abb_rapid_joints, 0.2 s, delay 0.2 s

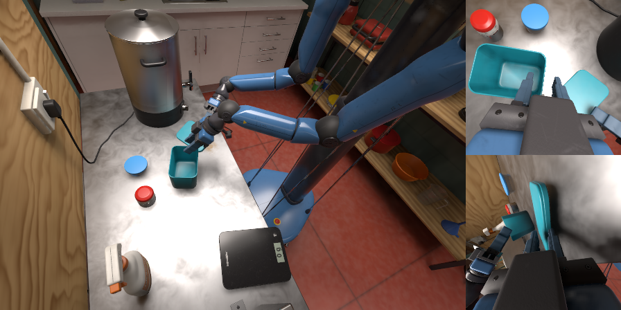R joints 31 -7 80 64 -65 -7, 470 -237 43, 66 56 -50, -38 -32 -87, 22. L joints -38 18 72 -15 -56 22, 577 -110 103, 58 -18 -80, -34 -94 -4, 41. Torso joints 845. Camera 695 388 759, -32 -50 -81, -91 38 13
T_ROB_R: MoveAbsJ [31.1,-7.4,80.0,64.5,-65.3,-6.6], vmax, fine, tool0;
T_ROB_R: g_MoveTo 21.8;
T_ROB_L: MoveAbsJ [-37.8,18.3,72.1,-14.9,-56.0,21.5], vmax, fine, tool0;
T_ROB_L: g_MoveTo 40.5;
Set_torso [845.0];

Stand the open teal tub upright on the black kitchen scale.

T_ROB_R: MoveAbsJ [31.5,-6.6,76.8,65.3,-64.6,-9.1], vmax, fine, tool0;
T_ROB_L: MoveAbsJ [-37.2,20.9,65.2,-15.4,-51.6,22.3], vmax, fine, tool0;
